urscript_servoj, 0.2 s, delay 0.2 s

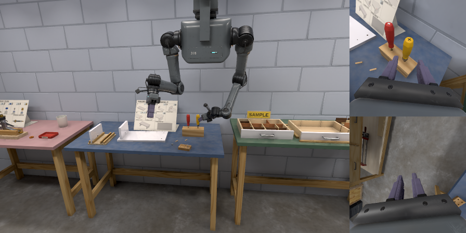R joints -10 -8 17 125 -39 -88 -103, 423 -285 384, 42 -5 -91, -77 -54 -32, 24. L joints -36 2 -21 77 -76 -52 119, -139 -27 173, -67 -52 -53, -61 79 1, 50. Torso joints 759. Base. Camera 1477 96 748, -92 -21 -32, -21 98 -4
servoj([-0.1734, -0.1344, 0.3025, 2.1768, -0.6752, -1.5431, -1.7941]) # right
rq_move(190) # right
servoj([-0.6238, 0.0392, -0.3602, 1.3463, -1.3268, -0.9065, 2.0836]) # left
rq_move(119) # left
set_torso([0.759])
set_base([0.000, 0.000, 0.0000])

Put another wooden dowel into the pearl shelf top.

servoj([-0.4041, -0.1758, 0.3541, 2.2078, -0.7955, -1.4387, -1.8336]) # right
servoj([-0.6246, 0.0395, -0.3602, 1.3469, -1.3263, -0.9062, 2.0830]) # left
set_base([0.000, 0.000, 0.0002])
